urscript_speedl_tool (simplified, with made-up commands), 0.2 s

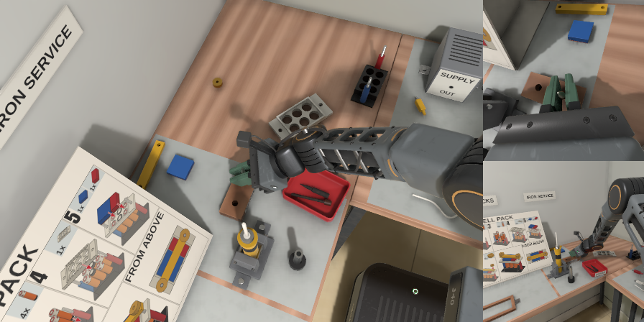R -67 784 320, -82 57 -4, -5 0 100, 10. Camera 828, -7 91 41, 100 8 0

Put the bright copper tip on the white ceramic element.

speedl(in_tool([0.069, 0.000, -0.048, 0.00, 0.00, 0.00]), a=5)
rq_move(254)
